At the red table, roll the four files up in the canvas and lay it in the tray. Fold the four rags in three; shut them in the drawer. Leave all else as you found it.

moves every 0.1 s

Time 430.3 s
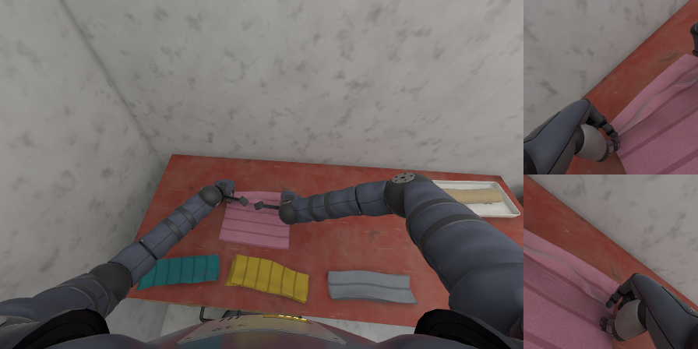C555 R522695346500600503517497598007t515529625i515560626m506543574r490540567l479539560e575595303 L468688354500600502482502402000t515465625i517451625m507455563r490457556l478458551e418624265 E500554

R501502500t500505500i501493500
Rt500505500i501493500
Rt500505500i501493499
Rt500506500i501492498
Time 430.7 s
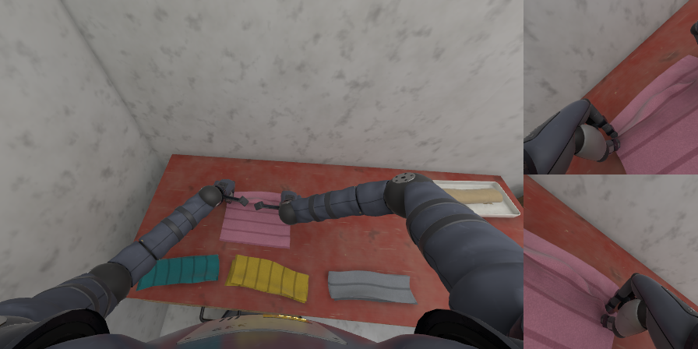C555 R522695346500600503517497598000t515533625i517553626m506543574r490540567l479539560e575595302 L468689354500600502482502402000t515465625i517451625m507455563r490457556l478458551e417624265 E500554

Rt500507499
Rt500504499i500497499
Rt501513496i502488496m500500499r500500498l500500499
Rt502522492i504479491m500500497r500500497l500500497
Rt503529488i505473486r500500497
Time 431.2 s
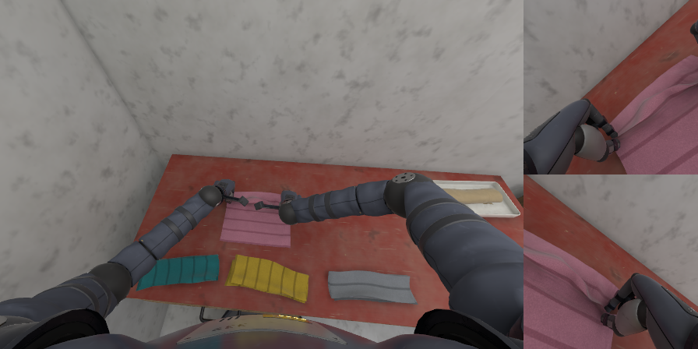C555 R522695346500600503517497598000t515535625i517550625m506543572r490540564l479539558e575594302 L468689354500600502482502402000t515465625i517451625m507455563r490457556l478458551e418624265 E500554

Rt503529488m500500497r500500497l501500497
Rm500500497r500500497l501501498
Rm500500497r500500497l501501498
Ri505473486m500500497r500500497l500500498
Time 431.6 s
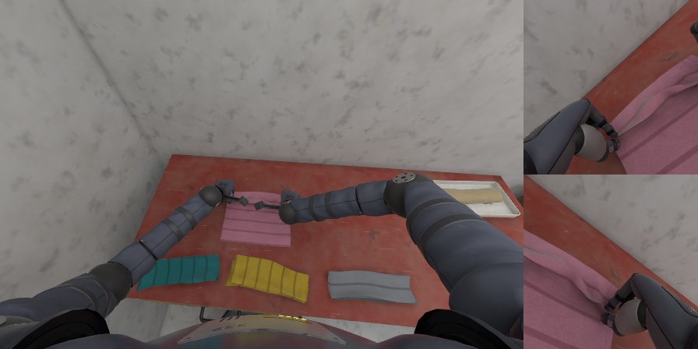C555 R522695346500600503517497598000t516536625i517550625m506543569r490540561l479540555e575594303 L468688354500600502482502402000t515465625i517451625m507455563r490457556l478458551e417624265 E500554

Rm500500497r500500497l500500498
Rm500500497l500500498
Rm500500497r500501498l500501498
Rm500500497l500501498
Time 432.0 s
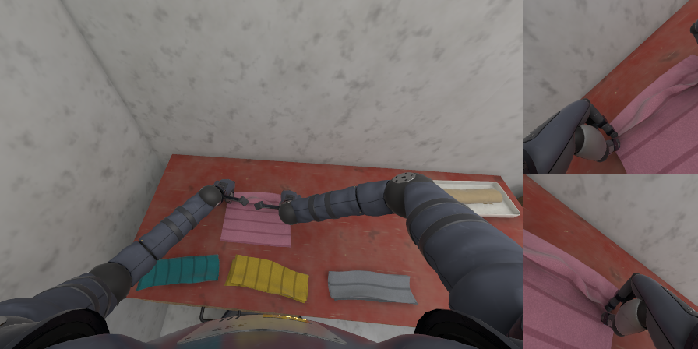C555 R522695346500600503517497598000t515536625i517550625m507543565r491540558l479541552e575594303 L468688354500600502482502402000t515465625i517451625m507455563r490457556l478458551e418624265 E500554

Rm500501498r499501498
Rr499501499l500501499
Rm500501499
R500502499m500501499r500502499
hold
hold
R500503500
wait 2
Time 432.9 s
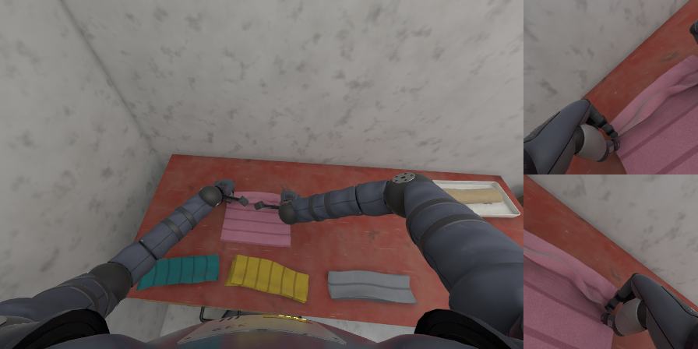C555 R522695346500600503517497598000t515536625i517550625m506545563r490543556l478542551e575594303 L468688354500600502482502402000t515465625i517451625m507455563r490457556l478458551e417624265 E500554

R501503499
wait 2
R500499498499499500500 L500500498
R501495497 L500498496500499500500
R501491496500498500500 L500497495500497500500
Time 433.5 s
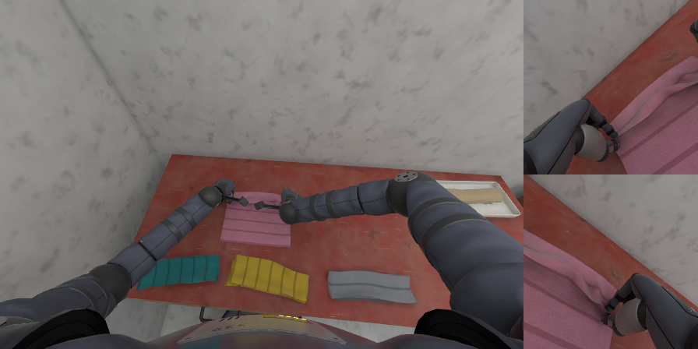C555 R522694345500600502517498599000t515536625i517550625m506545563r490543556l478542551e577594303 L468688353500600502483502401000t515465625i517451625m507455563r490457556l478458551e417624264 E500554

R500488495500497500500 L500496494500497500500
R500487495499497500500 L501496492500497500500
R500487495499497500500 L500496492500497500500
R500488493 L500495491
